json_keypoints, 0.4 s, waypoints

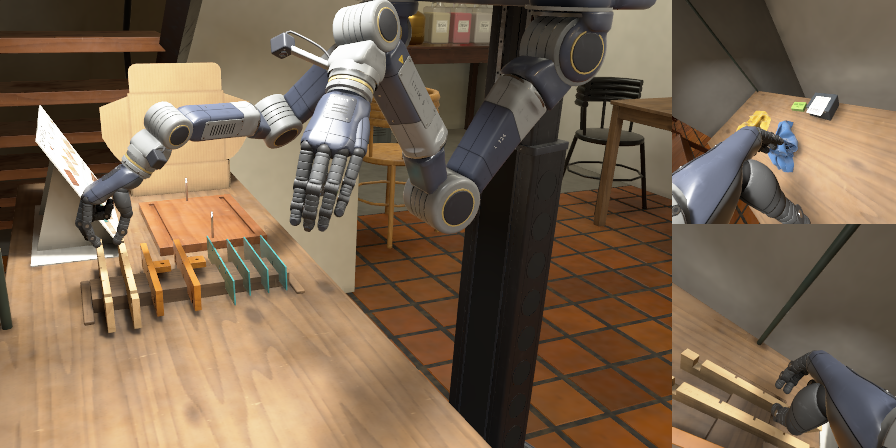R 652 -308 880, 5 -1 -100, 94 -33 5, 20, tips 15 29 124, 23 64 126, 6 65 125, -10 40 66, -22 39 60. L 553 197 1071, 9 -12 -99, -74 -68 2, 96, tips 15 12 123, 21 -106 124, 4 -106 125, -13 -107 122, -28 -104 102. Base. Camera 1014 843 1328, -58 -74 -34, -80 61 3
{"right": {"points": [646.4, -307.5, 999.9, 633.6, -301.9, 879.1, 671.2, -315.0, 881.1], "thumb": [14.7, 29.5, 123.9], "index": [23.5, 63.9, 125.7], "middle": [6.4, 64.7, 125.3], "ring": [-9.9, 40.2, 66.0], "little": [-21.5, 38.9, 59.6]}, "left": {"points": [542.2, 211.9, 1189.8, 510.4, 157.8, 1072.1, 595.9, 236.2, 1070.2], "thumb": [15.1, 12.0, 123.1], "index": [21.1, -105.7, 124.2], "middle": [4.0, -106.2, 125.3], "ring": [-12.5, -106.9, 121.6], "little": [-28.1, -104.4, 102.2]}, "base": [0.0, 0.0, 0.000]}

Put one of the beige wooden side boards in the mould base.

{"right": {"points": [664.1, -302.8, 977.2, 645.3, -297.5, 857.2, 683.3, -308.2, 857.2], "thumb": [14.8, 30.2, 123.9], "middle": [5.5, 64.2, 125.3], "ring": [-9.9, 40.3, 65.5], "little": [-21.1, 39.4, 59.2]}, "left": {"points": [541.9, 212.2, 1189.9, 510.1, 158.0, 1072.4, 595.6, 236.2, 1070.4]}}
